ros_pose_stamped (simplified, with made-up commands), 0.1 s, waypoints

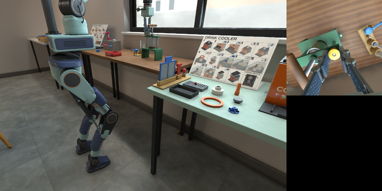R 614 65 996, 0 0 -100, -7 100 0, 27. Base. Camera -201 -1029 1036, 53 74 -42, 82 -58 0
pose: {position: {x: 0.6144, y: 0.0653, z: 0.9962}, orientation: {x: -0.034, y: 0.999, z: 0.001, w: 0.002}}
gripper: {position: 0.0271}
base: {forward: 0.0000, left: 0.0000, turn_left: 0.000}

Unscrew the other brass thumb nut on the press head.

pose: {position: {x: 0.6140, y: 0.0654, z: 0.9970}, orientation: {x: -0.203, y: 0.979, z: 0.001, w: 0.002}}
gripper: {position: 0.0002}
